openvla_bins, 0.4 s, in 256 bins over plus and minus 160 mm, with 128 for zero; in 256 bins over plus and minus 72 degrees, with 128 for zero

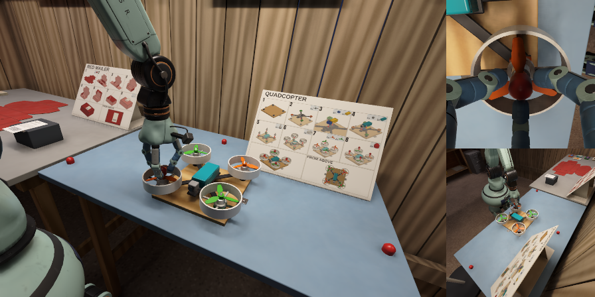R -168 56 566, -6 89 45, -84 20 -50, 29, tips 0 -23 147, 20 11 147, -20 11 147. Base. Camera 406, 7 -89 -45

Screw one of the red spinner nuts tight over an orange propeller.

127 128 128 128 128 128 34 128 133 128 124 126 128 131 126 128 128 128 128
